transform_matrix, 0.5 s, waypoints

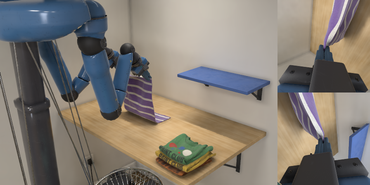R 511 -79 293, 61 1 -79, 79 0 61, 4. L 510 157 293, 61 0 -79, -79 0 -61, 6. Base. Camera -617 -1297 815, 62 71 -34, 75 -67 -4
right matrix: 0.000 0.790 0.613 0.511 1.000 -0.004 0.005 -0.079 0.007 0.613 -0.790 0.293; gripper: 0.004
left matrix: -0.001 -0.792 0.610 0.510 -1.000 0.000 -0.002 0.157 0.001 -0.610 -0.792 0.293; gripper: 0.006
base: 0.000 0.000 0.000

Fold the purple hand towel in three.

right matrix: 0.000 0.855 0.518 0.453 1.000 -0.001 0.003 -0.079 0.003 0.518 -0.855 0.240; gripper: 0.001
left matrix: -0.001 -0.853 0.522 0.453 -1.000 0.002 0.002 0.157 -0.002 -0.522 -0.853 0.240; gripper: 0.007
